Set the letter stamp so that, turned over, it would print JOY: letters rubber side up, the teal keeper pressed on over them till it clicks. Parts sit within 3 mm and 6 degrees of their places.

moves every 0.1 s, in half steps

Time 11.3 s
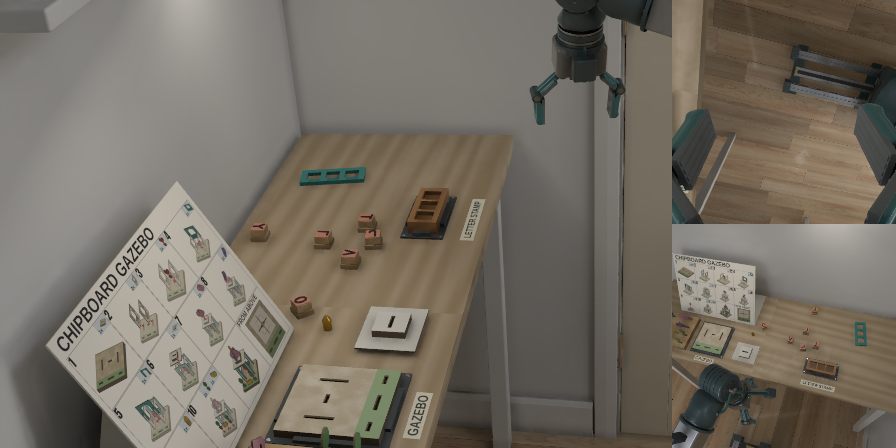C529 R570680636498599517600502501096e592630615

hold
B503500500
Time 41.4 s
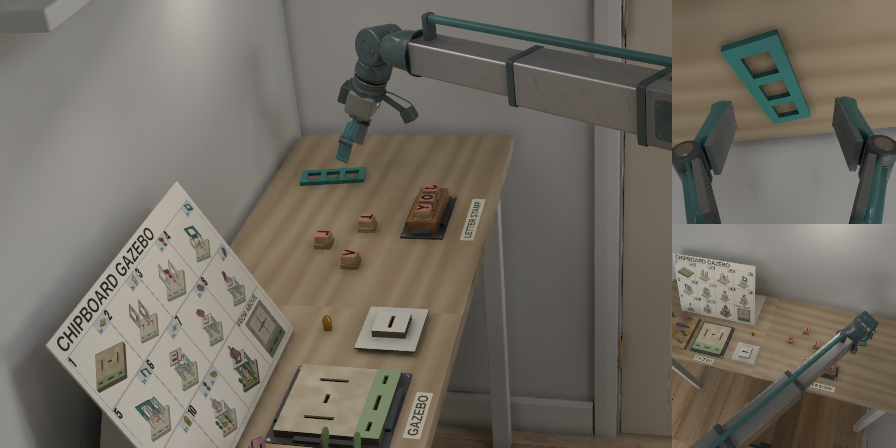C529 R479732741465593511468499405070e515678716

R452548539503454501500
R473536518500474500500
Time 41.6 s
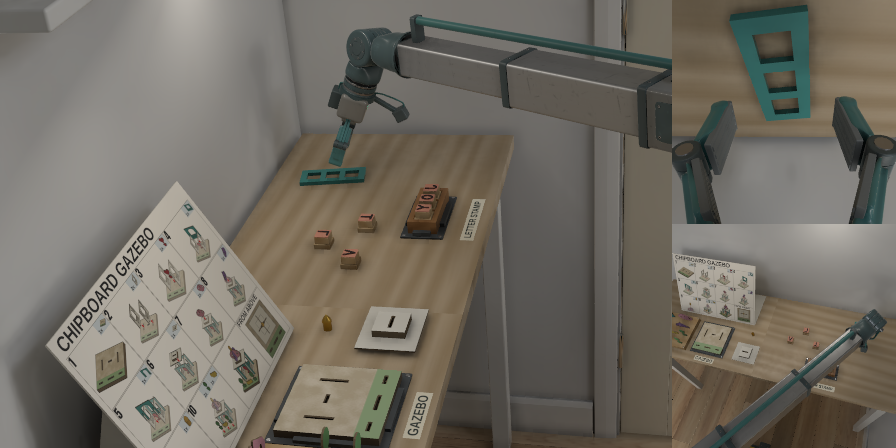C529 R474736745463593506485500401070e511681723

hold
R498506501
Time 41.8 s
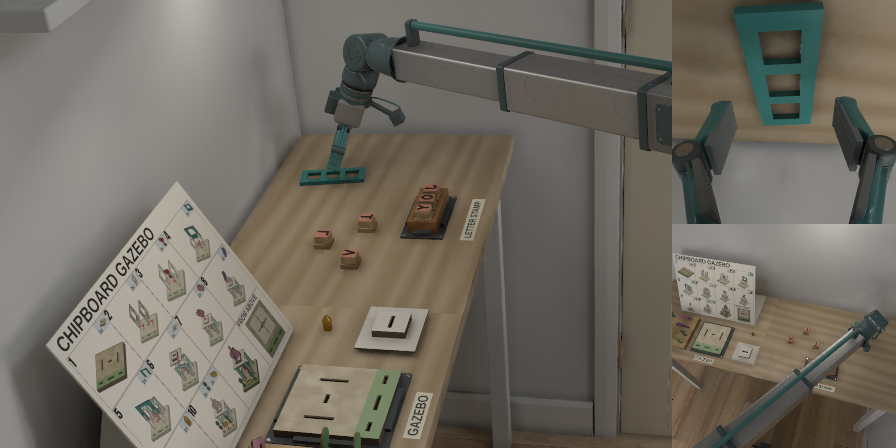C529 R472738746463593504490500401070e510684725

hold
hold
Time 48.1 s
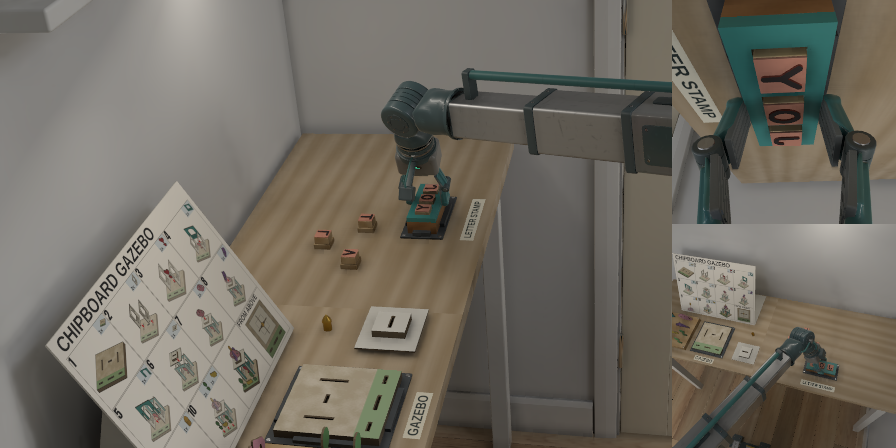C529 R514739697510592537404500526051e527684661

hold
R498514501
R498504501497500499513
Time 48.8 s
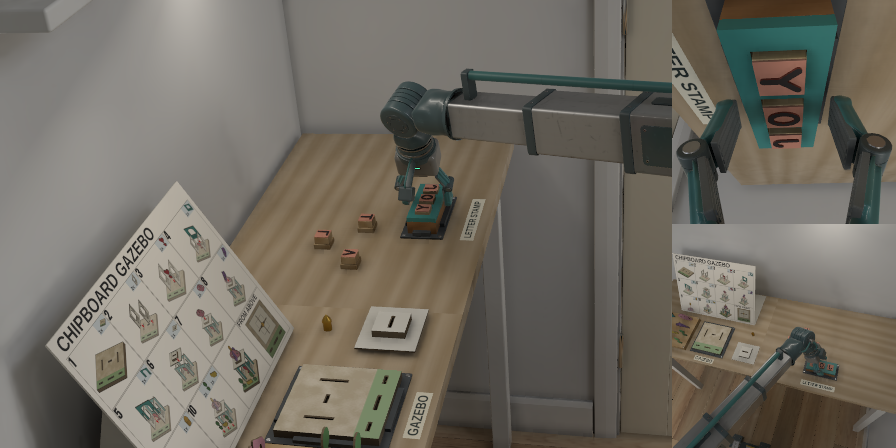C529 R514739697510593536404500526064e527684661

hold
R500496500
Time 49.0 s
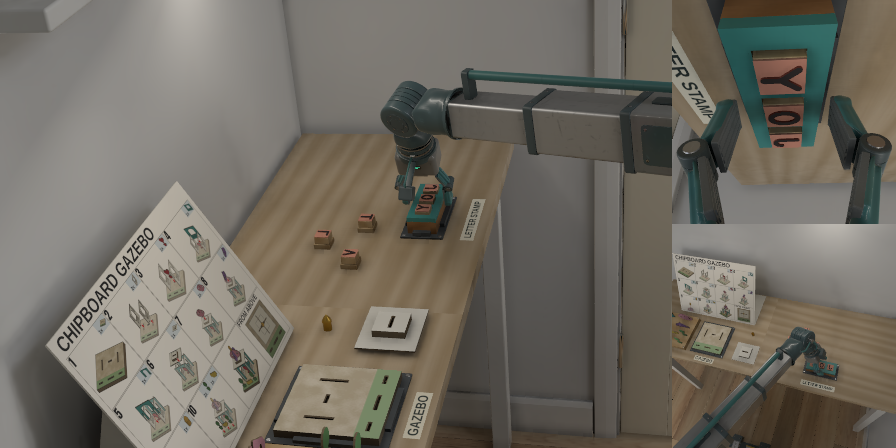C529 R514739697510593536404500526064e527684661

R500470500
R498440496500500500532
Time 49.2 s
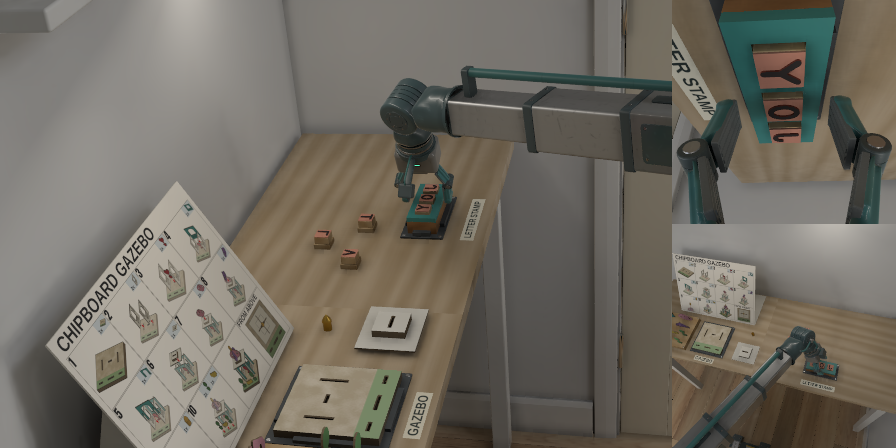C529 R514737697510593536404500526064e527683661

R492416475
R487408451
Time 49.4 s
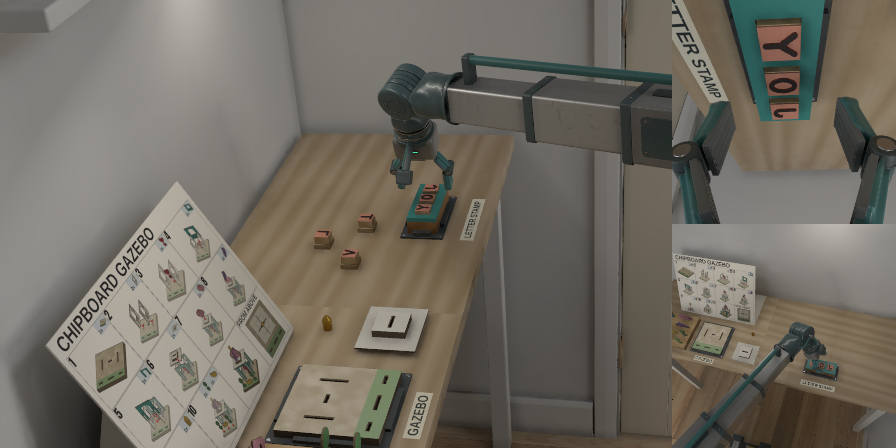C529 R513729695510593536403500526077e527677660

R480418423
R475434410
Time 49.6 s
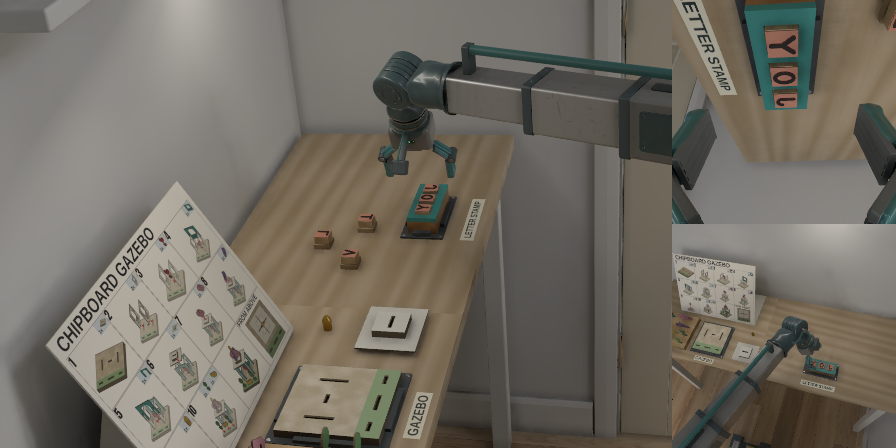C529 R511722688510593536403500526096e526670655

R474454412
R480470427
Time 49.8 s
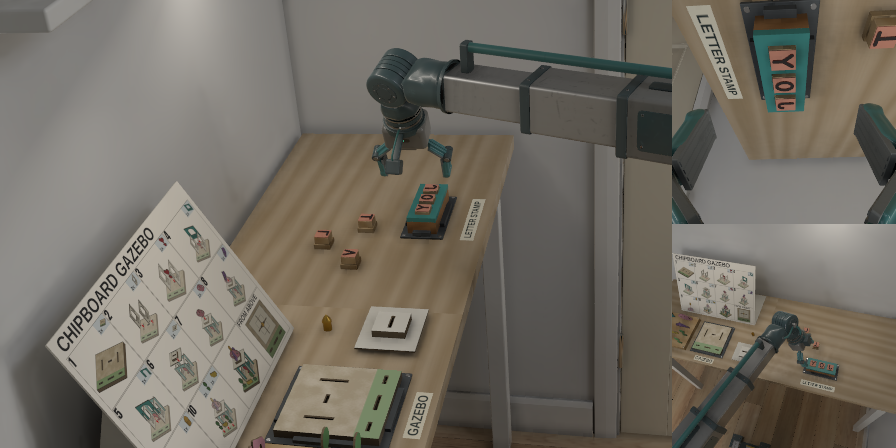C529 R509718680510593536403500526096e524666648

R489484456
R494494479
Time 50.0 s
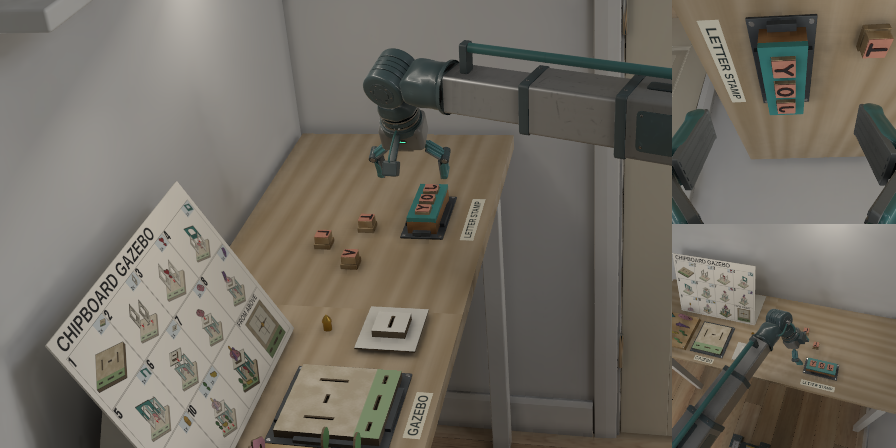C529 R508717677510593536404500526096e524665643

hold
hold
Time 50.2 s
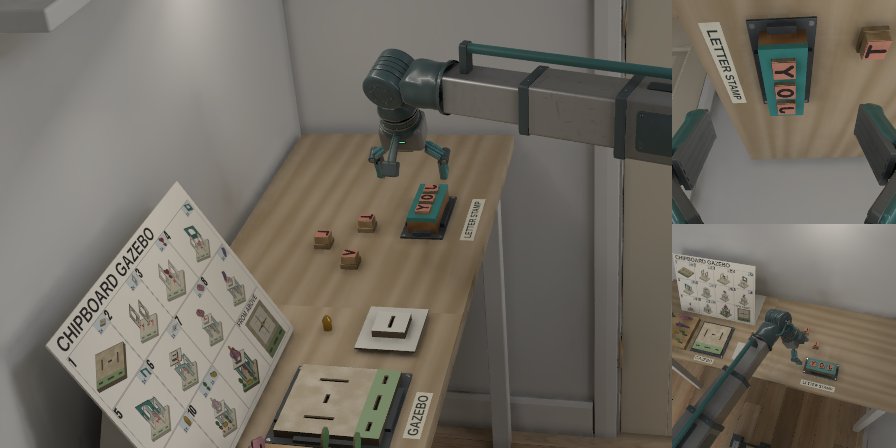C529 R508717676510593536404500526096e523665643

R500500500
hold
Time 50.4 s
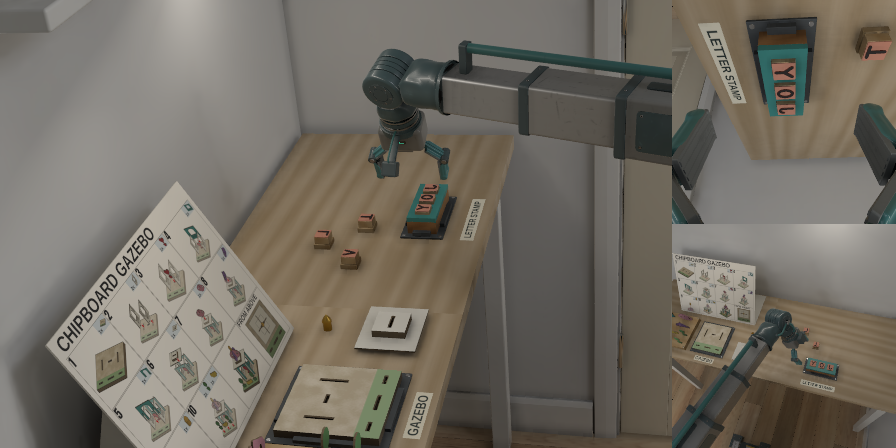C529 R508717676510593536404500526096e523665643

hold
hold
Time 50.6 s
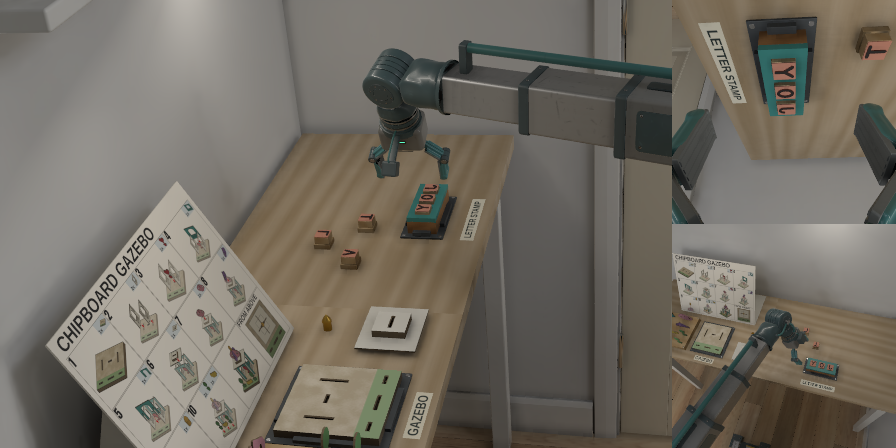C529 R508717676510593536404500526096e523665643

hold
hold
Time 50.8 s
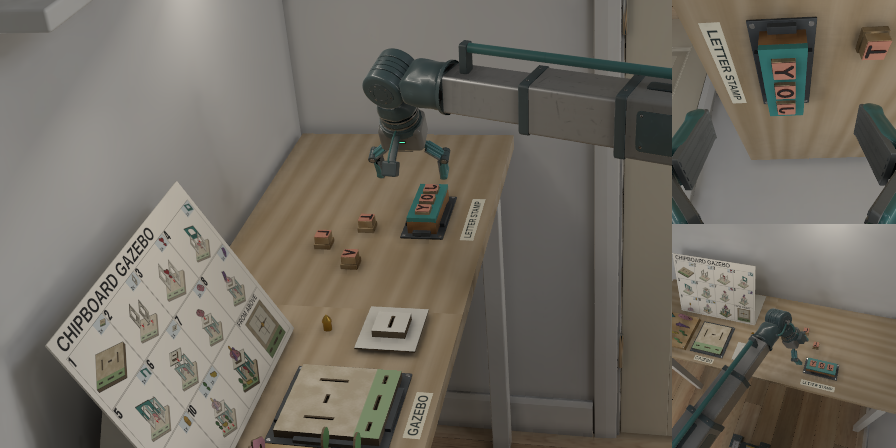C529 R508717676510593536404500526096e523665643

done
